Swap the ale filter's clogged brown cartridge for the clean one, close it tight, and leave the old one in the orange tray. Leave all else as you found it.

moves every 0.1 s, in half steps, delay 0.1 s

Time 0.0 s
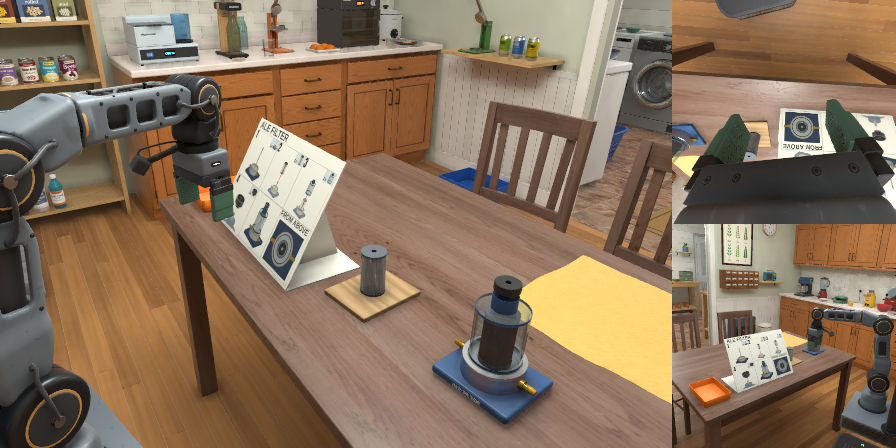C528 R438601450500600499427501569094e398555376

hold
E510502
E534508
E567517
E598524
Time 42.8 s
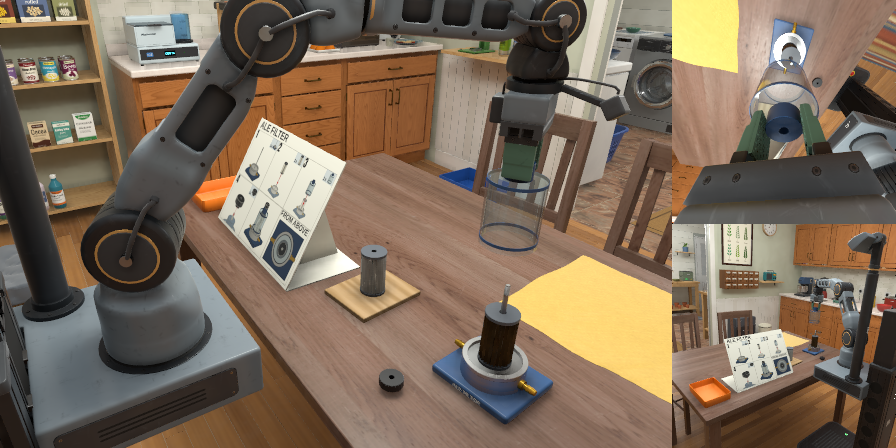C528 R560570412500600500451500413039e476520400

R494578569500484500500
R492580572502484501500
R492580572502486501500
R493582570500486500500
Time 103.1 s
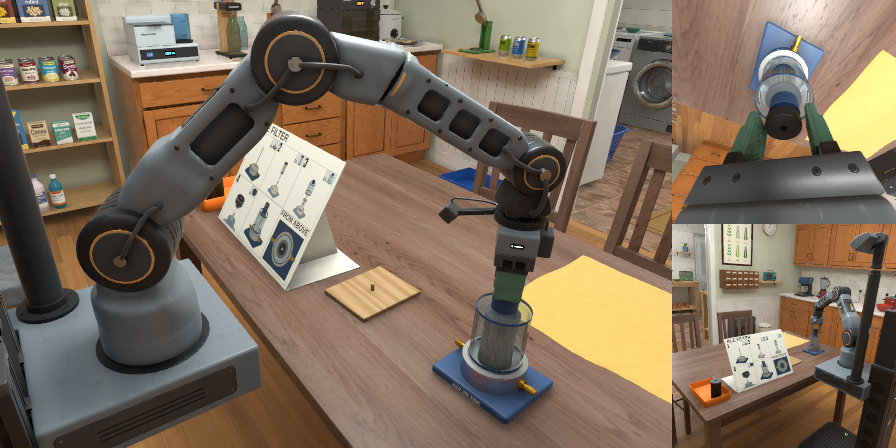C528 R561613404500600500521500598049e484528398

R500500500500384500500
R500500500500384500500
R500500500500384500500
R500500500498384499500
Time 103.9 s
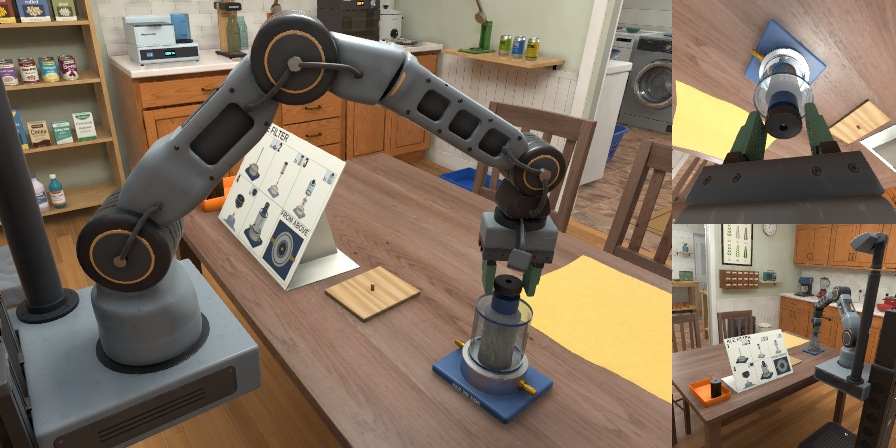C528 R561613404500600500400500501049e484528398

R500498500498388499500
R500498500500402500500
R500500500500424500500
R500502500500458500500
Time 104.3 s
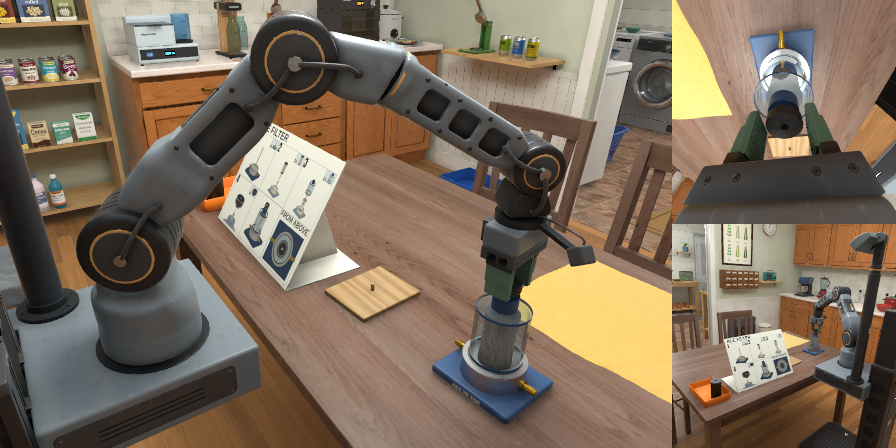C528 R561613404500600500432500427049e484528398

R500500500500486500500
hold
hold
R500500500500502500460
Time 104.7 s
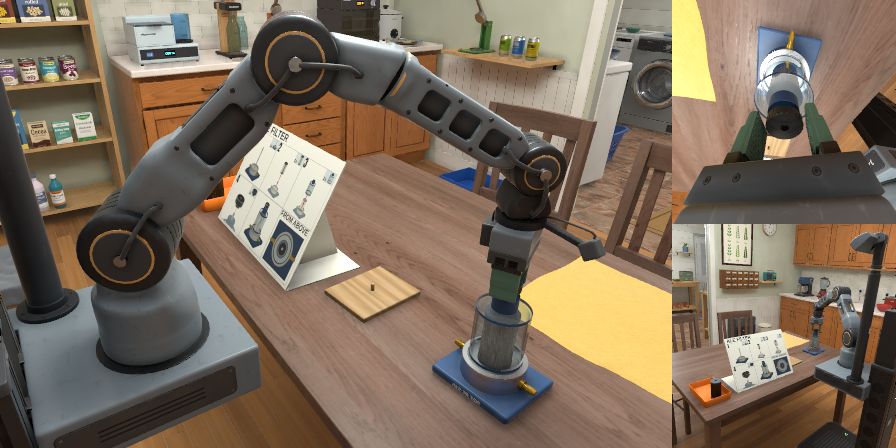C528 R561613404500600500447500415049e484528398

R500500500500502500460
R500500500500500500460
hold
R500500500500500500460
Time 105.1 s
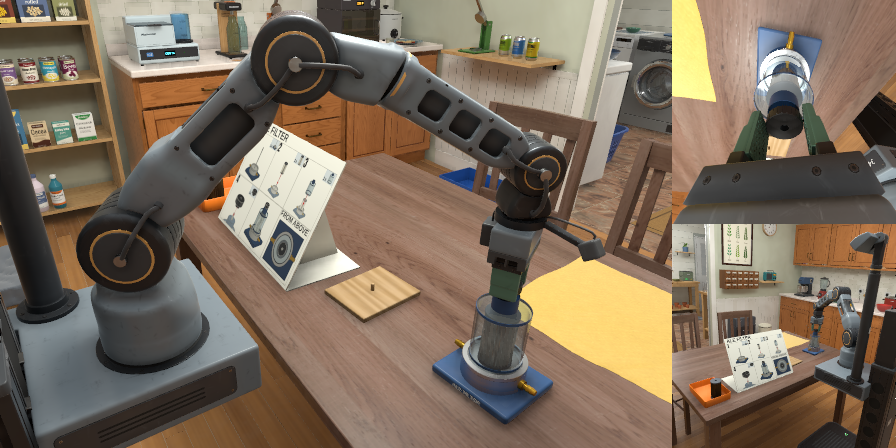C528 R561613404500600500447500415040e484528398

R500500500500500500490
R500500500500506500490
R500500500500530500490
R500500500500560500500
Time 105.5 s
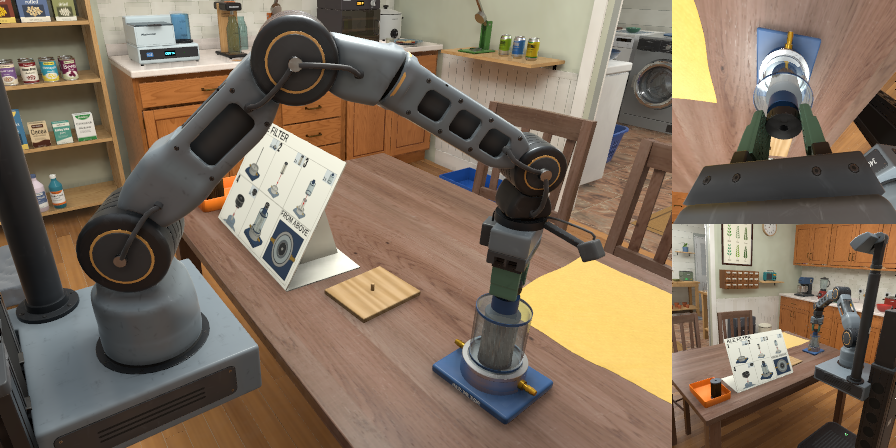C528 R561613404500600500443500418038e484528398

R500500500500588500500
R500500500500608500500
R500500500500614500500
R500500500500616500500
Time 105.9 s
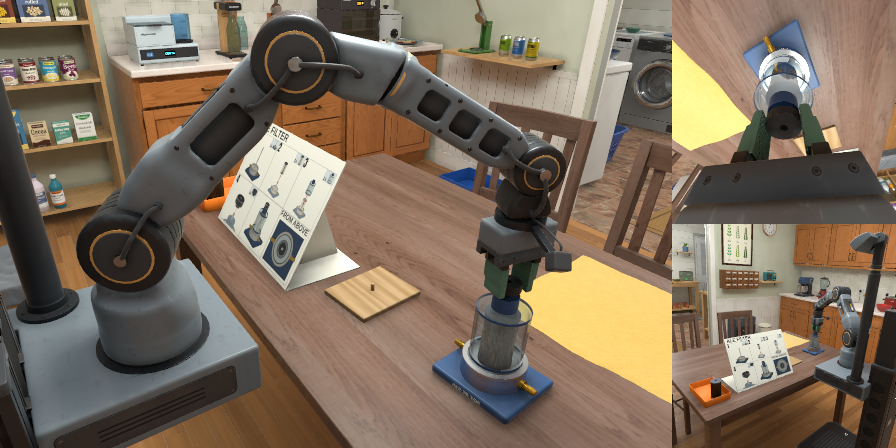C528 R561613404500600500403500475038e484528398

R500500500502614501500
R499500502503616500500
R499500502503616500500
R499500502502616501500
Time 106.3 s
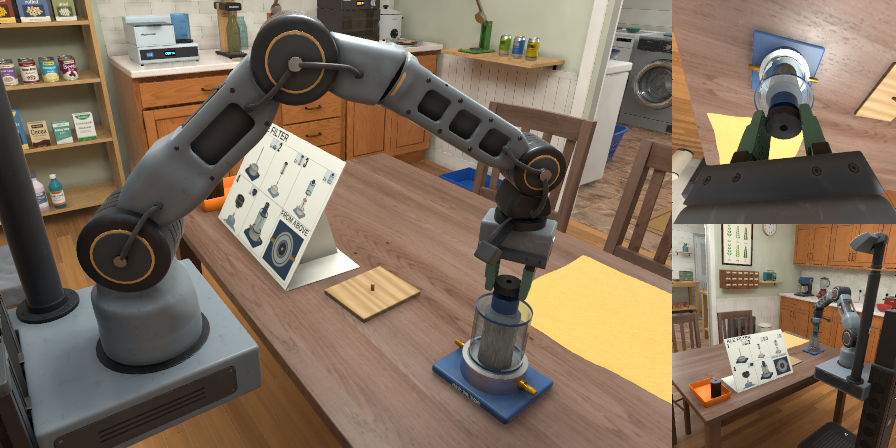C528 R561613404500600500419500559038e484528398

R499500502502616501500
R499500502502616501500
R499500502503618500500
R499500502503616500500
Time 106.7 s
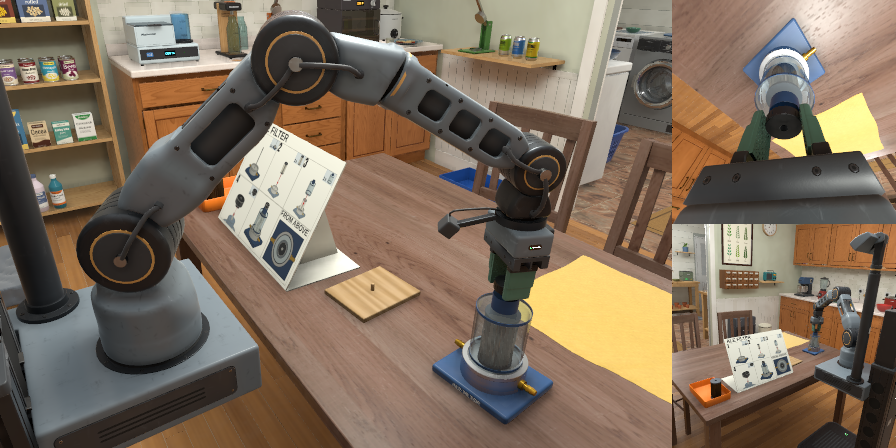C528 R561613404500600499496501600038e484528398

R499500502503614500500
R499500502503616500500
R499500502503616500500
R499500502503616500500
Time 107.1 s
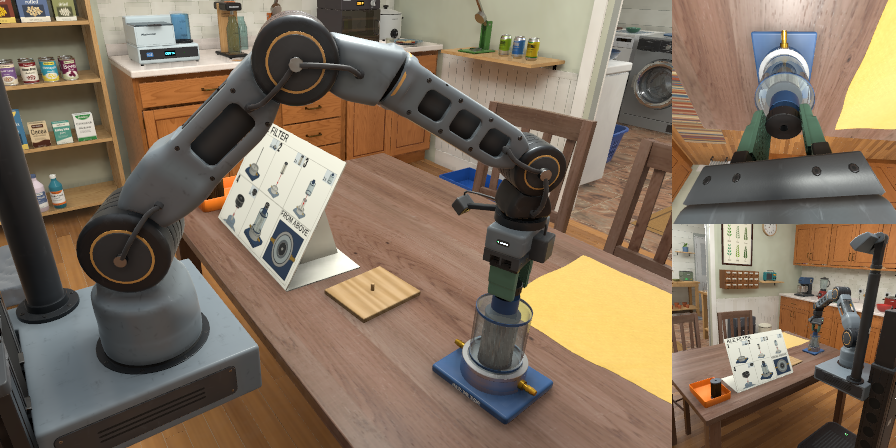C528 R561613404500600499574501567038e484528398

R499500502503616500500
R499500502504616498500
R499500502504618498500
R499500502501612498500
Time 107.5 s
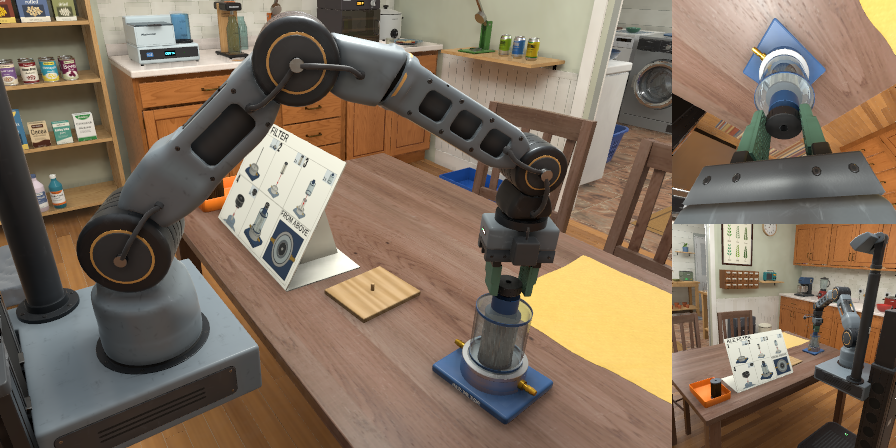C528 R561614404499600499599501485038e484528398

R499500502501598498500
R499500502501576498500
R499500502501544498500
hold
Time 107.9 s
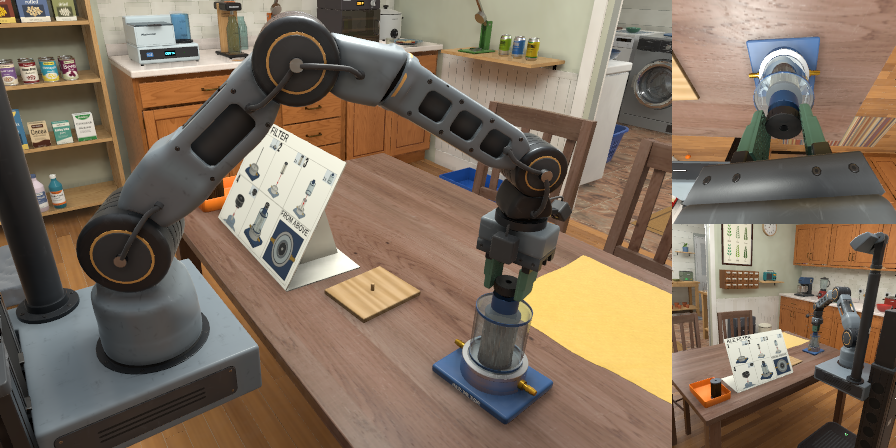C528 R561614404499600500569500427038e484528398

hold
R499500502501500498511
hold
hold
hold
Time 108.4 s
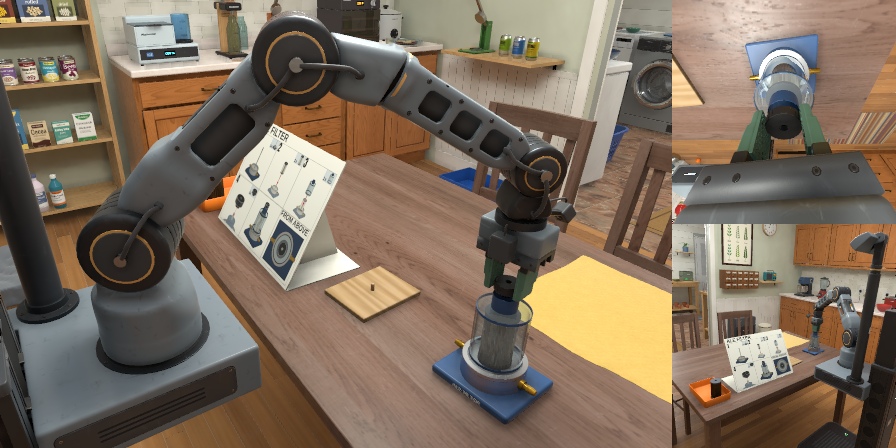C528 R561614404499600500566501425040e484528398

R502500501498494499500
R503500500498472499500
R500500500500444500500
R498500499500418500500
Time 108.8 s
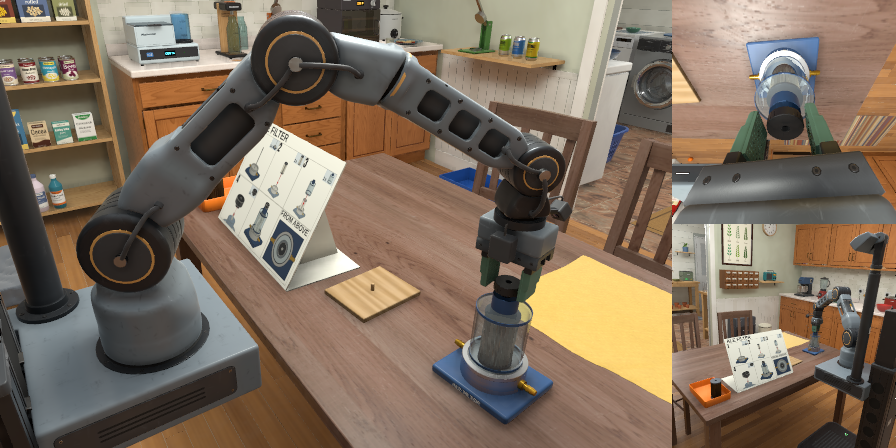C528 R561614405500600500573500432049e484528398

R500500500500400500500
R500500500500394500500
R500500500500394500500
R500500500500394500500
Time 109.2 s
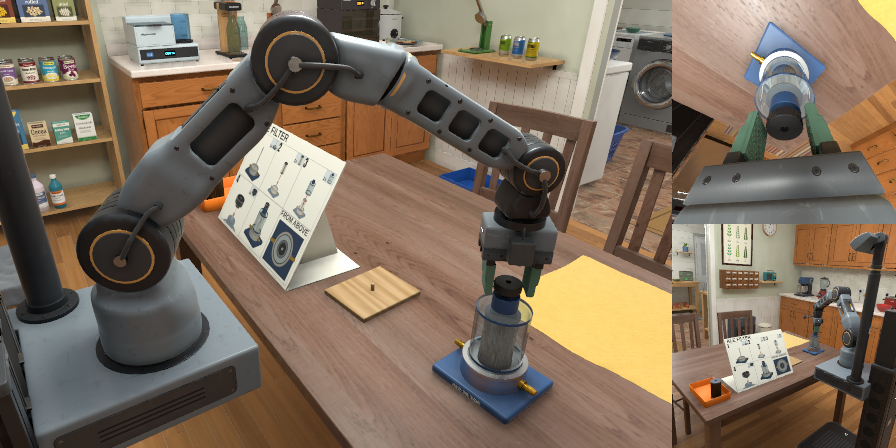C528 R561614404500600500600500496049e484528398

R500500500498394499500
R501500498498394499500
R500498500500394500500
R500500500500392500500
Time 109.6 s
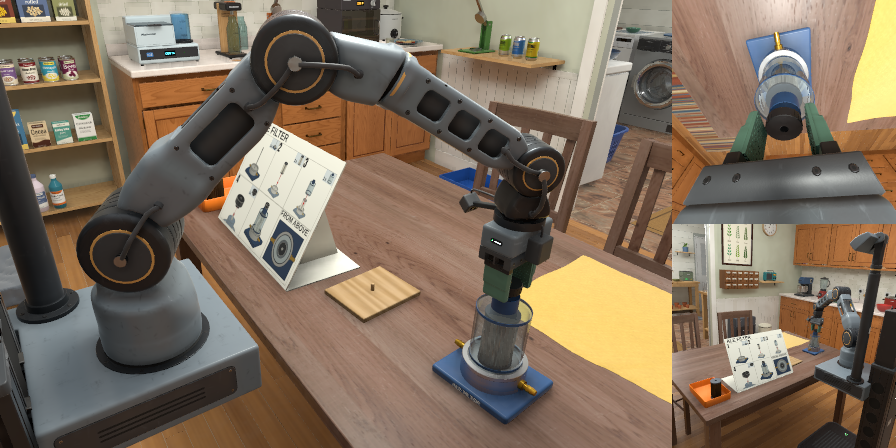C528 R561614404500600500572500570049e484528398

R500500500500394500500
R500500500498394499500
R500500500498392499500
R500500500500394500500
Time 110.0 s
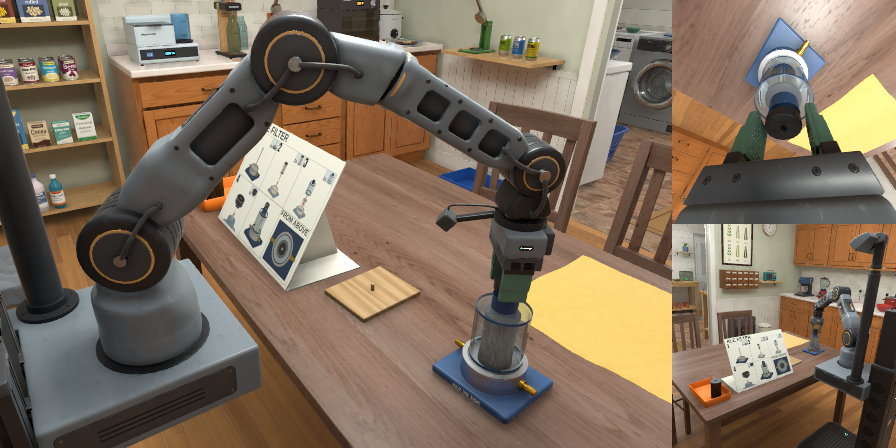C528 R561614404500600500498500600049e484528398

R500500500500394500500
R500500500498392499500
R500500500498394499500
R500500500498394499500
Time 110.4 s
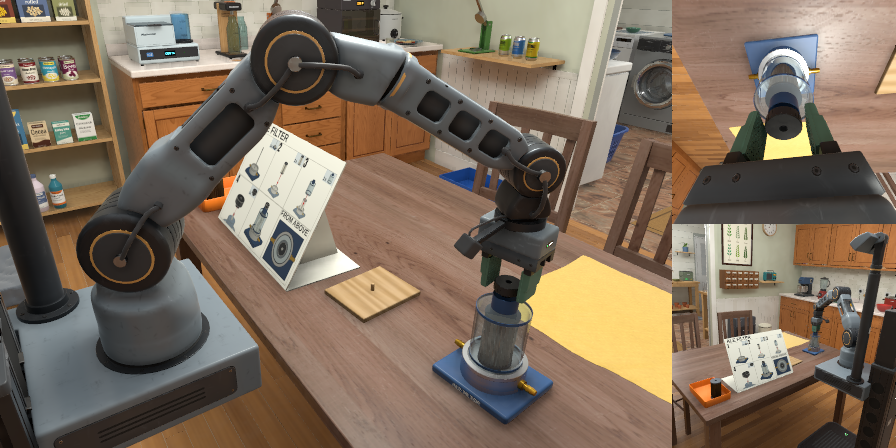C528 R561614404500600500425500566049e484528398

R500500500500392500500
R500500500500394500500
R500500500498396499500
R500500500498410499500
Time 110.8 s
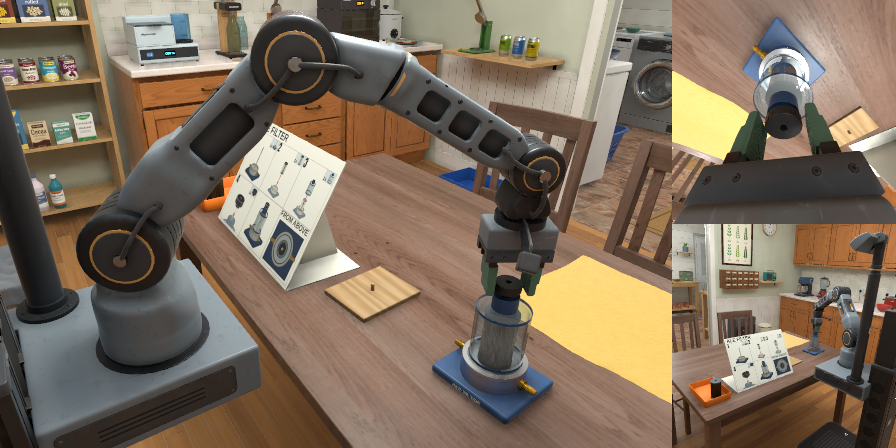C528 R561614404500600501400500491049e484528398

R500500500500430500500
R500500500500462500500
hold
hold
